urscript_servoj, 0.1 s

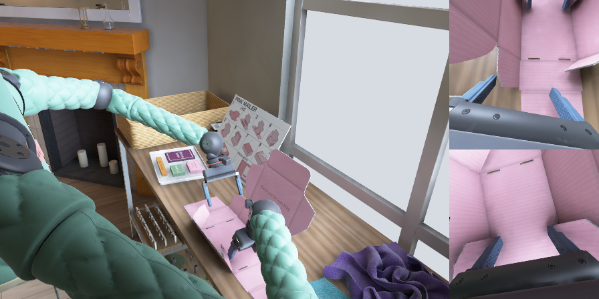R joints 53 48 -79 112 73 -60 -29, 643 -102 18, 1 44 -90, 100 -2 0, 92. L joints 64 50 -88 104 92 -52 -57, 712 137 40, -2 -53 -85, -98 20 -10, 110. Torso joints 721. Base. Camera 157 -824 796, 44 78 -45, 87 -50 0
servoj([0.9324, 0.8374, -1.3854, 1.9567, 1.2809, -1.0494, -0.5122]) # right
rq_move(41) # right
servoj([1.1181, 0.8652, -1.5348, 1.8092, 1.6027, -0.9111, -0.9947]) # left
rq_move(0) # left
set_torso([0.721])
set_base([0.000, 0.000, 0.0000])

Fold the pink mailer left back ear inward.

servoj([0.9219, 0.8282, -1.3935, 1.9401, 1.2696, -1.0383, -0.5192]) # right
servoj([1.1113, 0.8918, -1.5612, 1.8944, 1.5289, -0.8825, -0.8797]) # left
rq_move(46) # left
set_torso([0.719])
set_base([0.000, 0.000, 0.0005])
